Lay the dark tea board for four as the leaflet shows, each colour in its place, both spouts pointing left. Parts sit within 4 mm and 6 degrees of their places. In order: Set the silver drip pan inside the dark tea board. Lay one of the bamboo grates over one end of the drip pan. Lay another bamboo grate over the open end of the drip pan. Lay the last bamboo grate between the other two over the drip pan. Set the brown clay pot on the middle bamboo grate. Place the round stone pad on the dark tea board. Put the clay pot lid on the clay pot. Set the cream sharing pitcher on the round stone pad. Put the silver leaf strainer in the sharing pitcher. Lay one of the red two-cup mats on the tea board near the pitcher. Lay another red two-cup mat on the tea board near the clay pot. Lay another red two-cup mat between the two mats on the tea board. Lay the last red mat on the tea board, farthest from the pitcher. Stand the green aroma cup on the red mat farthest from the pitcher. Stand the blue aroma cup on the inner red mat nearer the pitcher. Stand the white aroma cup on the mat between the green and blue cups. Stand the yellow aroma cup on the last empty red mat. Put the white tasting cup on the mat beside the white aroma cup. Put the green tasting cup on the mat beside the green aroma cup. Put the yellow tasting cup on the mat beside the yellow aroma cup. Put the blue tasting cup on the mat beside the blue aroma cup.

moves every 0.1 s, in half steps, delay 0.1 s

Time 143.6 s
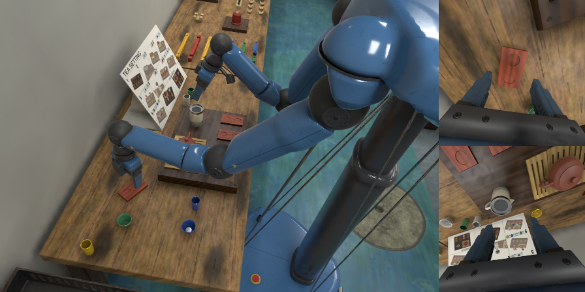C547 R493692498470595506466496406064e575680478 L437730420500600500576500435070e512666391

hold
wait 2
L500500502
hold
hold
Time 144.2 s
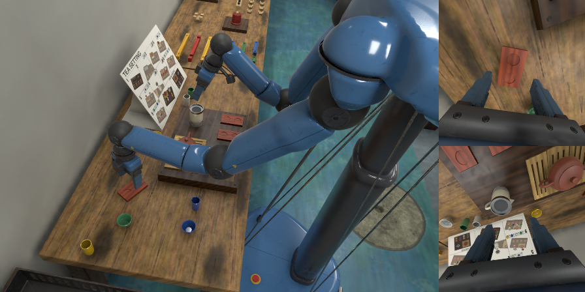C547 R493692498470595506466496406064e575680478 L437730420500600500576500435070e512666391

L500498500
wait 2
L500516500
L500536500
L500552502
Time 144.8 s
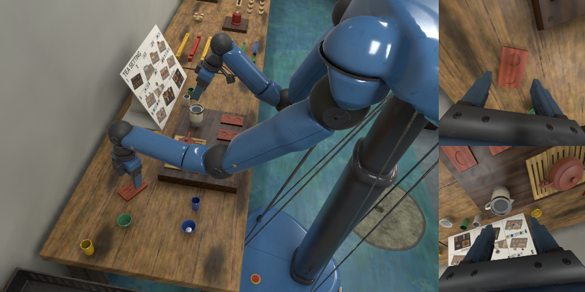C547 R493692498470595506466496406064e575680478 L437731420500600500576500435070e511666391

L498558501500502500500
L500548500
L500528500
L500512500
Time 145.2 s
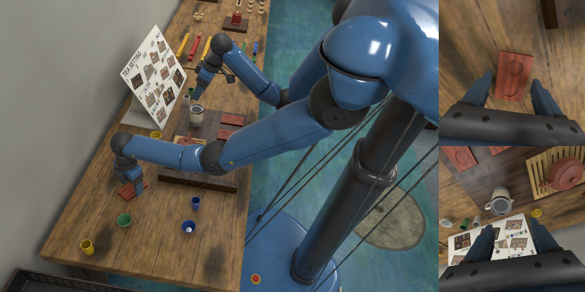C547 R493692498470595506466496406064e575680478 L437743420500600500576500434070e509663392

hold
hold
L502498500500500500479
L500500500
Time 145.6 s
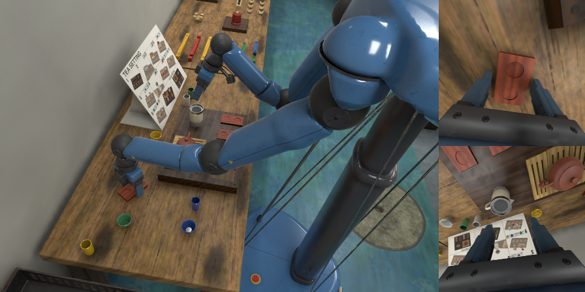C547 R493692498470595506466496406064e575680478 L437744420500600500576500434070e508663393

hold
L500500500
hold
hold
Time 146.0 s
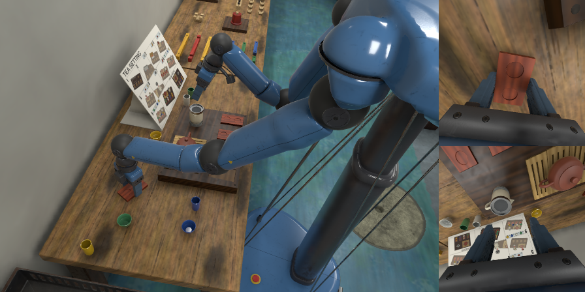C547 R493692498470595506466496406064e575680478 L437744420500600500576500434056e508663393

hold
L500500500500500500492
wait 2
R496510524500498498482 L500488500
R492522550500496498500 L506474499
R487532579501492496500 L525458498500508500500
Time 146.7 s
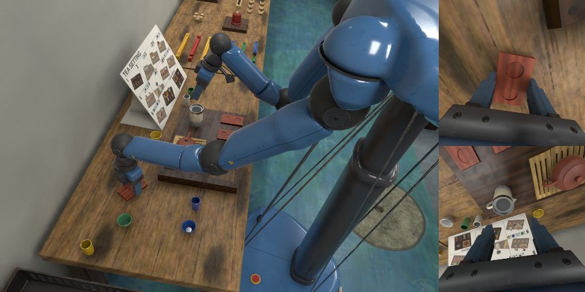C547 R492693501471595506467496406064e575680479 L437743420500600500576500434055e509663393

R484542601499490496500 L550446495500518500500
R483546613501490496500 L578446492500526498500
R485548614501490494500 L596452492500532498500
R483550613501490494500 L608462497498538500500
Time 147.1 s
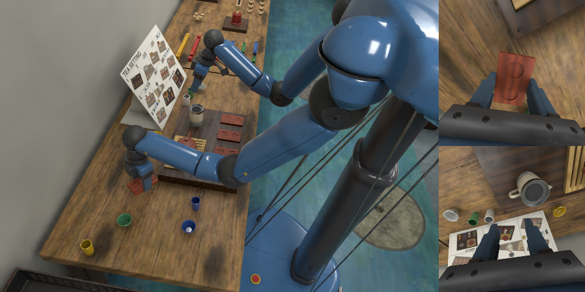C547 R489703524474596504474497404046e571678487 L450732419500600500565501424055e521672388

R483552615503490495500 L613470502498540500500
R483558613503490495500 L615480509500540498500
R484560603503492497500 L616486515500542498500
R488554575503494497500 L616492521499542498500
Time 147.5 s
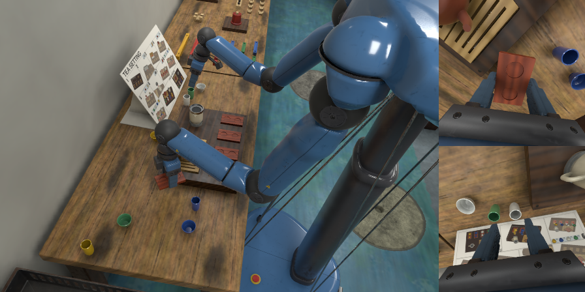C547 R485716548478598503481498402046e563671499 L474726420499600500539501408055e541681383

R493544546502496499500 L617498528499542498500
R497524522 L613504533500542498500
R499506506 L610508538500542498500
L605512543500540498500
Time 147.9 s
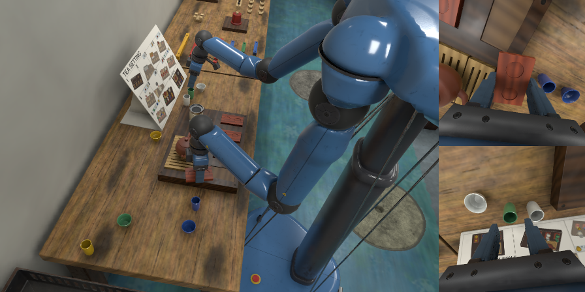C547 R484723558479598503484499401046e559666506 L499725426499600500508500400055e557684376

R500500498 L595516543500536498500
L570522535500526498500
L542526524502516499500
L520518513
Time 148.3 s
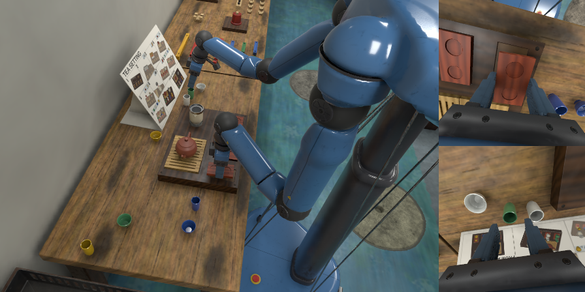C547 R484723557479598503483500401046e559666506 L517729434500600499485499401055e563684371

L505506503500502500500
hold
hold
R497518503 L500510500
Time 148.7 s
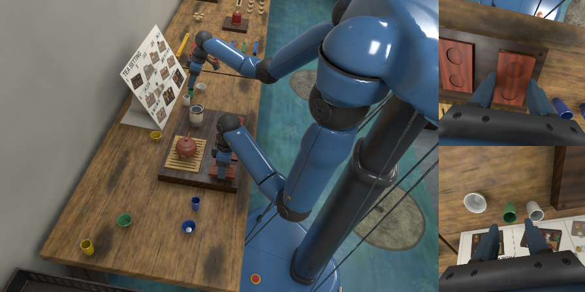C547 R484723557479598503483500401046e559666506 L518731435500600500483500401055e563684370

R492538506 L502518500500502500500
R493552504500500498500 L500520500
R495558503 L500516502
R498546501 L500508500
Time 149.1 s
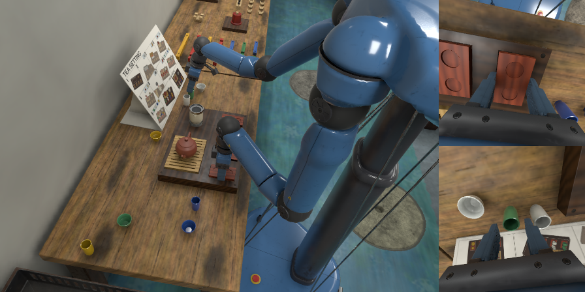C547 R483731558480598503483500401046e557665507 L518734435500600500482500402055e564684370

R500528500
R500510500
hold
hold
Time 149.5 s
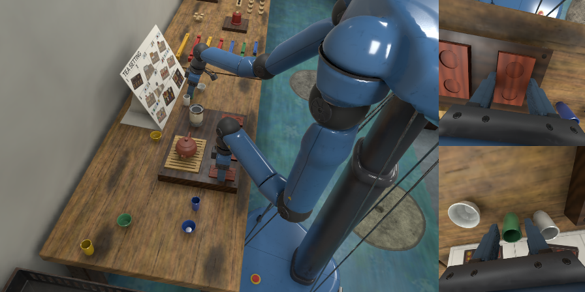C547 R482738558480598503483500401046e555663508 L518735435500600500483500402055e564684370

R500500500500500500480
hold
R500500502
hold
hold
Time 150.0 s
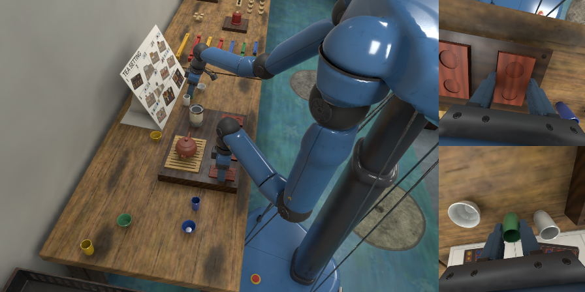C547 R482738559480598503483500401030e555663508 L518735435500600500483500402055e564684370

hold
R500500498500500500496
hold
hold
hold
L500500500500500500512
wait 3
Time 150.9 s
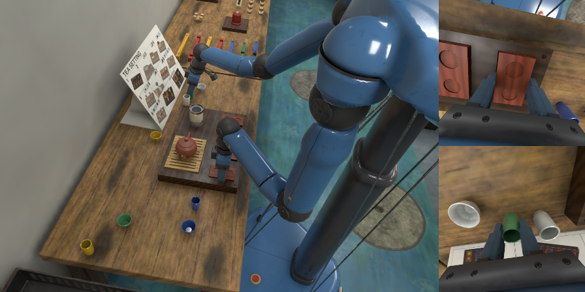C547 R482738559480598504483500401030e555663508 L518735435500600500483500402055e564684370

hold
hold
R500494500 L500492500
R502482500 L500482500
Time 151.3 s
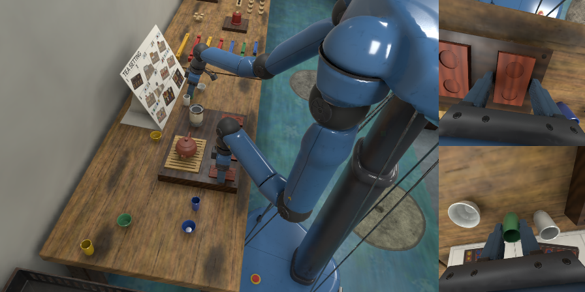C547 R482738559480598503483500401030e555663508 L518735435500600500483500402067e564684370

R505462497 L492468490
R511438488500498500500 L480454473
R523424471500494500500 L463452448
R541422448500492500500 L446460424
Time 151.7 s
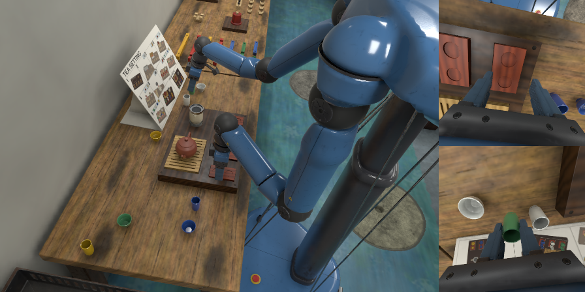C547 R483730558480598503484500401030e558666506 L516728433500600500482500402067e564684370

R554434427500490500500 L435470409
R560450411498488500500 L432478406
R562468404498488500500 L431486408
R561482399499486498500 L433490410
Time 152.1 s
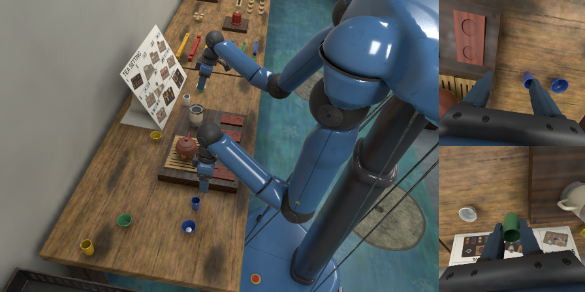C547 R494715543479598502491500400030e570675495 L503721414500600501483501402067e565684369

R556492394499486498500 L442492423
R551496391498486500500 L457494440
R547500388498486500500 L474498463
R541502386500484500500 L489500485
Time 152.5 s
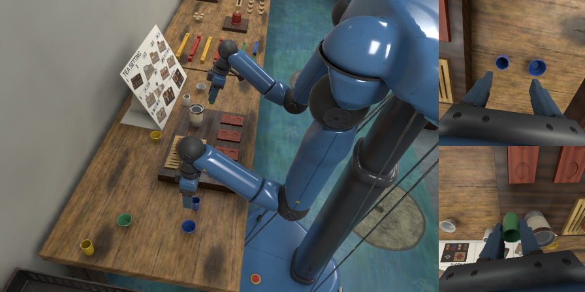C547 R508713517479598500503500400030e584682482 L490719396500600500483500402067e562684371

R533502385500484500500
R528500383498486500500
R520500381498486500500
R514502380498484500500
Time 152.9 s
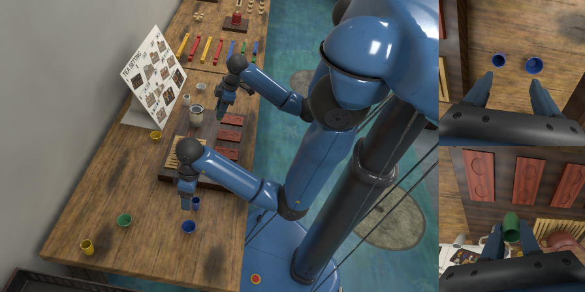C547 R515712491479598498513501401030e598684473 L489719395500600500483500402067e562684372

R508502379498484500500
R502504379498486500500
R496506380498486500500
R489510380498486500500
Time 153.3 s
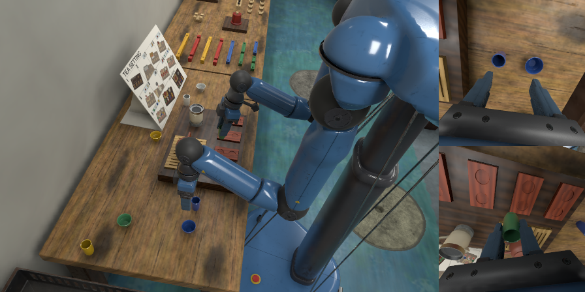C547 R516713465480598496524501403030e603684472 L489719395500600500483500402067e562684372

R484516383498486501500
R483524389498488501500
R485532414498490500500
R490538448498494500500 L500498500
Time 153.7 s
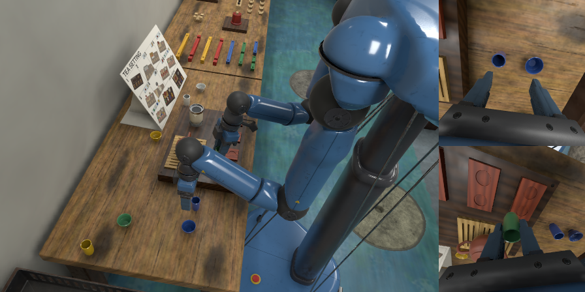C547 R514716443480598494532501405030e597684471 L489720396500600500483500402067e562684372

R495532476
R499516494
hold
hold
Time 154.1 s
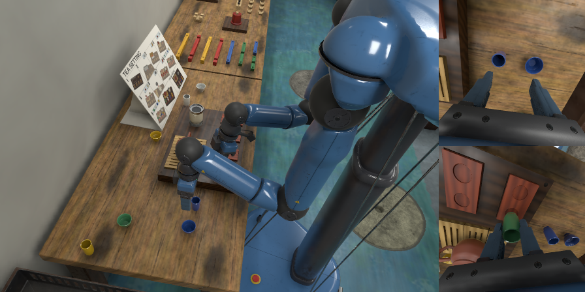C547 R512722436481598492535500406030e596684470 L489719396500600500483500402067e562684372

hold
R499510498
R497518495502500499500
R499518498
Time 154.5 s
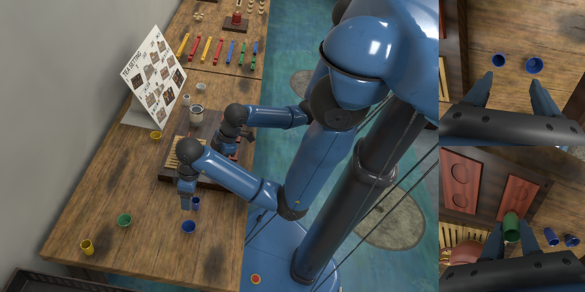C547 R512724436481598493535500406030e596684470 L489719395500600500483500402067e562684372

R500516500
R500510500
hold
hold
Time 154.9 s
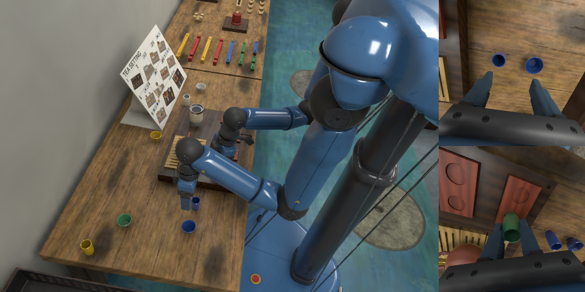C547 R512727436481598493535500406029e596684470 L489719396500600500483500402067e562684372

R500500500500500500513
hold
hold
hold
R500494500 L506504508500500500479
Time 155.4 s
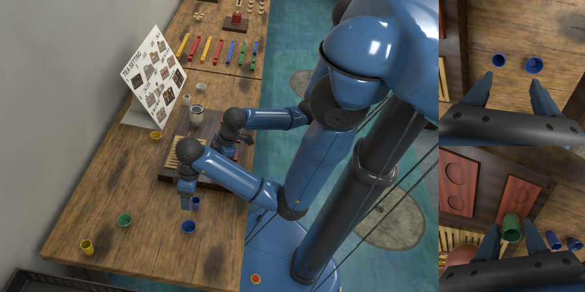C547 R512727436481598493535500406042e595684470 L489719396500600500483500402067e562684372

R500482500 L516514520
R500466502 L524520530
R501452504 L527522533500498500500
R501448523 L521516525
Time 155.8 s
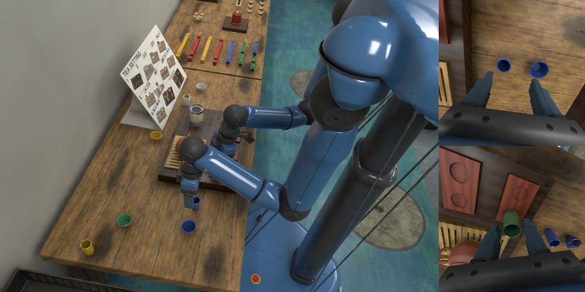C547 R512723436481598493535500406042e595684470 L492722399500600500483500402059e564684371

R497452557503500497500
R494464587503500495500
R493476607503500495500
R495486618503500495500
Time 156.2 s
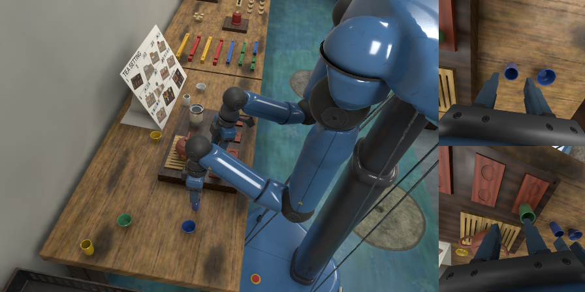C547 R511713447483598494535501406042e593684470 L495724403500600500483500401046e565684370

R494492620503500495500
R494496620505500495500
R494498620505500495500 L500500500
R494500622505502495500
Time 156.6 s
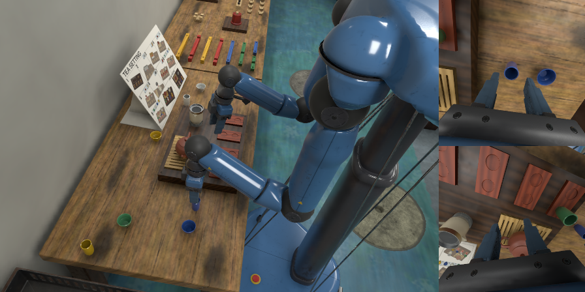C547 R510710474487599496535501406042e591684473 L495724403500600500483500401046e565684370

R494502622506502493500
R494502622506500493500
R494500622505500495500
R495500618505500495500
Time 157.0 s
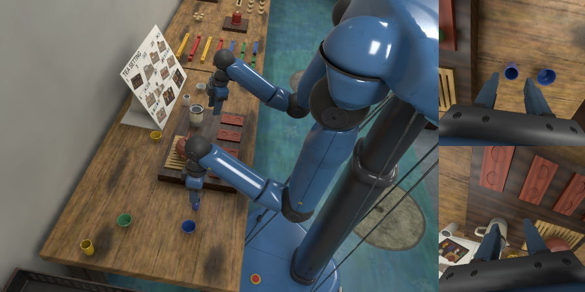C547 R509710500491600499535502406042e584682478 L494724403500600500483500401046e565684370

R494500614505500495500
R493500597505500495500
R495500573
R497500547
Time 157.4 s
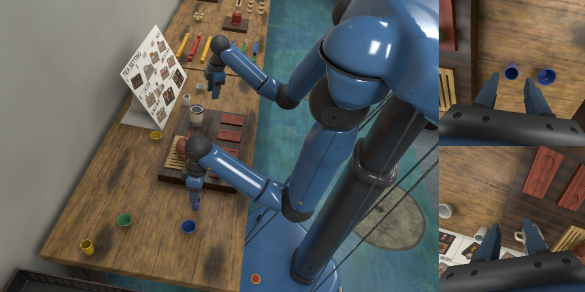C547 R508711524495600502535503406042e576679486 L495724403500600500483500401046e565684370

R500500518
hold
hold
R500500500
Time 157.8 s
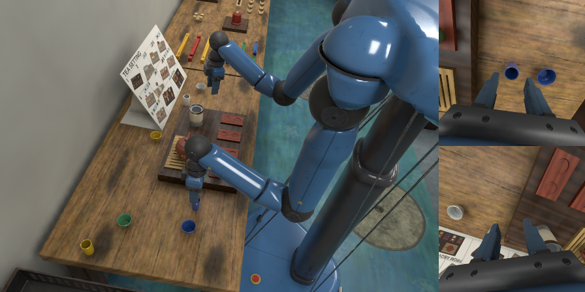C547 R507711530495600502535504406042e574678489 L495724403500600500483500401046e565684370

L500510500
L500526502
L500544500
L502558500
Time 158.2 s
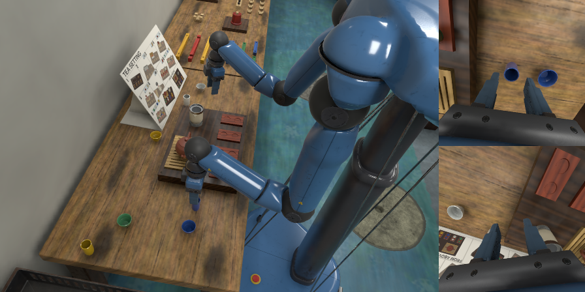C547 R507711530495600503535504406042e574678489 L494727403500600500483500401046e566684370

L502554500
L500538500
L500520500
hold
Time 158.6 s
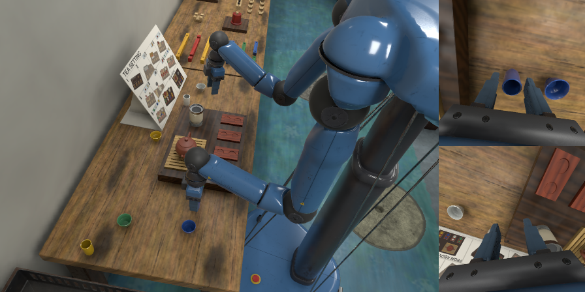C547 R507711530495600503535504406042e574678489 L494738403500600500483500401046e567684369

hold
L500500498500500500480
hold
L500500500
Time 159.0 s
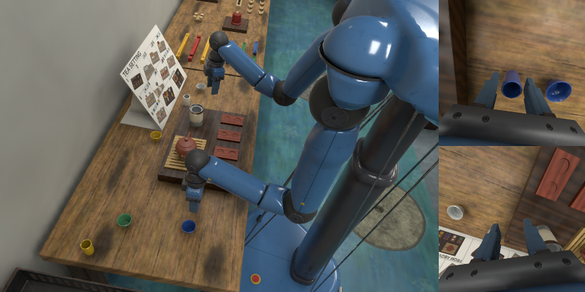C547 R507711530495600503535504406042e574678489 L495739403500600500483500401046e567684369

hold
hold
L500500500
L500500500500500500496
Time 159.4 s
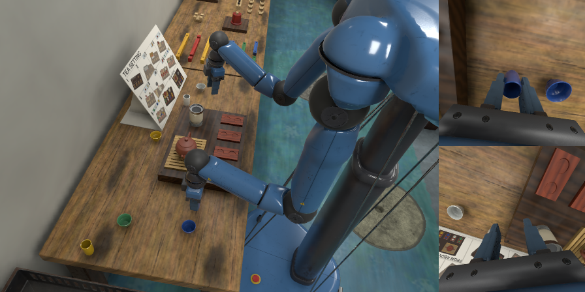C547 R507711530495600503535504406042e574678489 L494739403500600500483500401029e567684369

hold
hold
L500488500
L501472506502502500500
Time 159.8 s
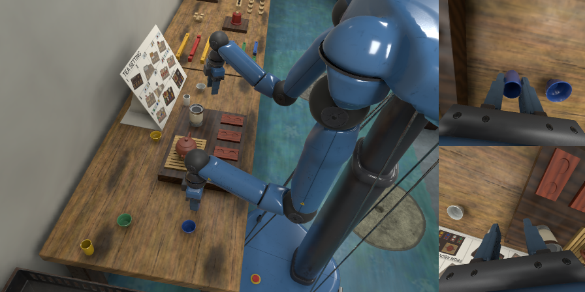C547 R507711530495600503535504406042e574678489 L495739403500600500483500401029e567684369

L501454529500510500500
L501444556500518500500
L503444583500528500500
L507450602500534498500
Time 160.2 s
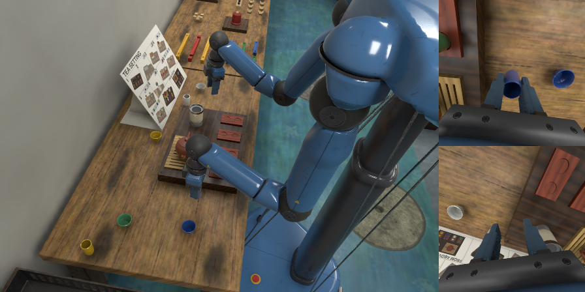C547 R507711530495600503535504406042e574678489 L495729412500600500474500404029e564684371

L513460612500538498500
L518468615500540500500
L524476617502542500500
L530482616502542499500
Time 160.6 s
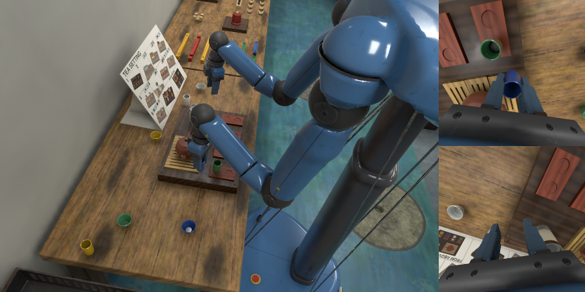C547 R507711530495600503535504406042e574678489 L498720436499600499447499415029e553683380

L537490614500542498500
L543494613500542500500
L548498610502540500500
L553504607502540499500
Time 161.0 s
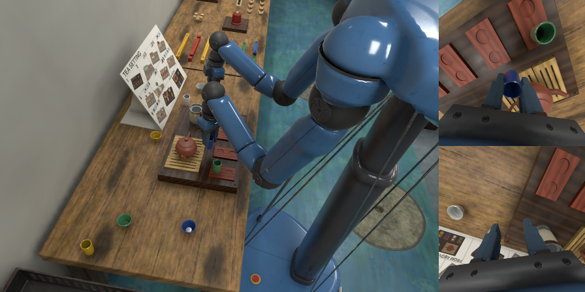C547 R507711530495600503535504406042e574678489 L507718462500600499423499437029e548680394

L556510602502540499500
L556514591502536500500
L543520564500526500500
L524524537500516500500
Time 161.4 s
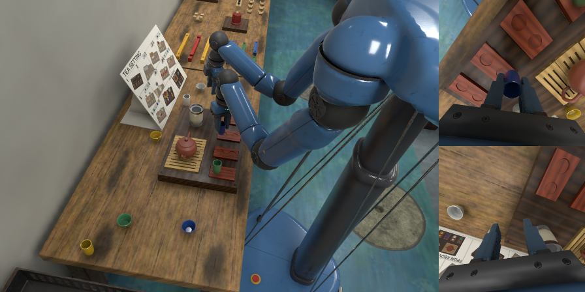C547 R507711530495600503535504406042e574678489 L518720481500600500409500458029e548675408

L510516517
R500498498500500498500
hold
hold
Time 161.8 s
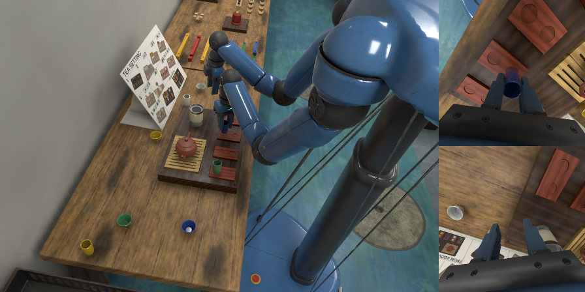C547 R508711530496600503535504406042e574678489 L521723486500600500406500465029e548673411

L500510498
L500518500
L500520500
L500516500
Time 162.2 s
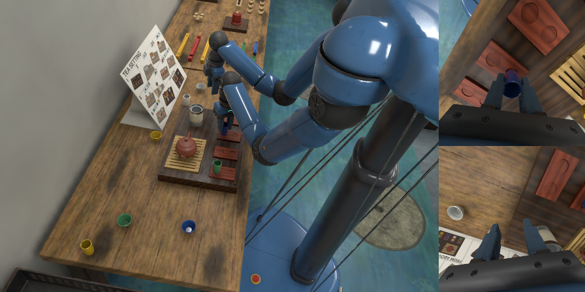C547 R508711530496600503535504406042e574678489 L521726486500600500406500465029e548674411

hold
R500500500
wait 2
L500500500500500500514
hold
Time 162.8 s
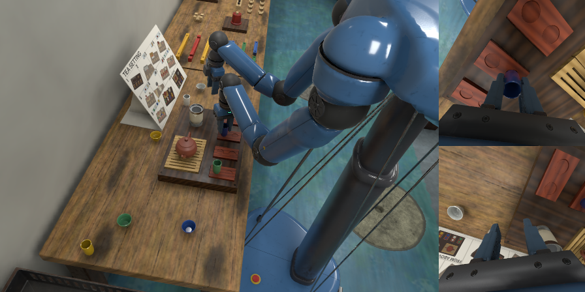C547 R507711530496600503535504406042e574678489 L521728486500600500406500465029e548674411

hold
hold
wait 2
L500498498
L500488498
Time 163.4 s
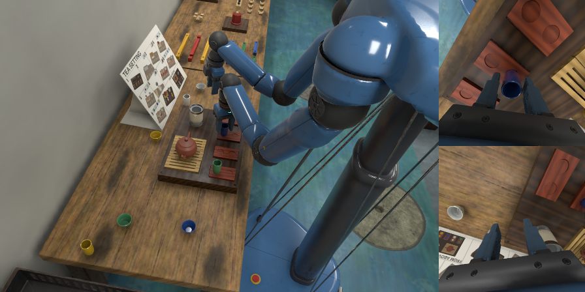C547 R507711530496600503535504406042e574678489 L521728486500600500406500465043e548674411

L500474500
L498458500
R498500501500502500503 L496448491
R482508508500506500500 L479450466
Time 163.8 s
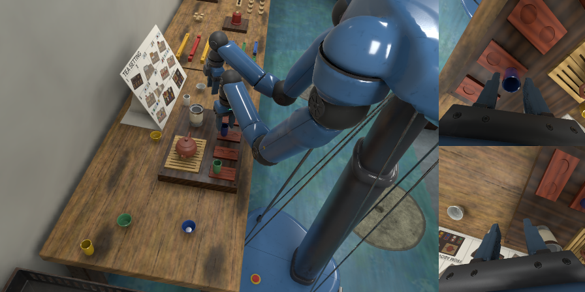C547 R507711530496600503535504406042e574678489 L521722486500600500406500465043e548674411

R463516518498510500500 L459460437
R438528528499514498500 L446474417501500502500
R419536538499520496500 L438488407505500503500
R414538543499522498500 L435498402
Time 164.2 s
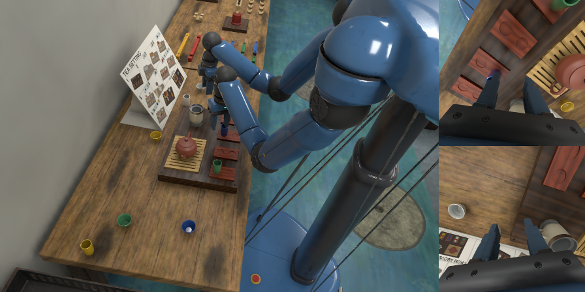C547 R500715534497600502528503404045e567675493 L513713474499600501406499465043e547677404

R416536542499522498500 L437502403500500502500
R433530533499518498500 L439504403
R453520526498514500500 L437508401
R476510515 L436508398
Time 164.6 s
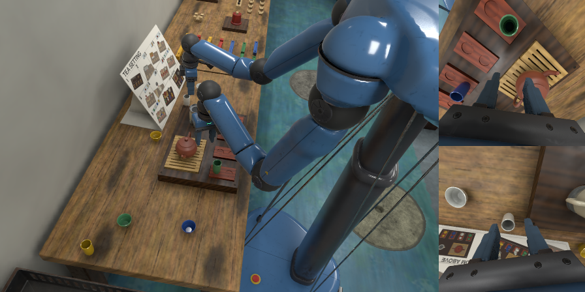C547 R483722542500600501514500401045e550663502 L500713455498600503406499465043e547680391

R493502504 L438508399
L437508401498500501500
L435508400
L435508400498500500500
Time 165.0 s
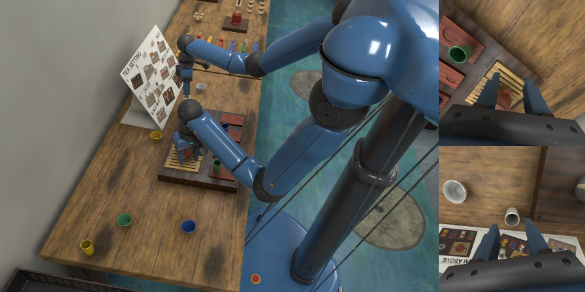C547 R479724545500600500510500400045e547659504 L485715430498600502406499465043e547682383

L436508398497500497500
L435508400495500497500
L435508400
L433508400
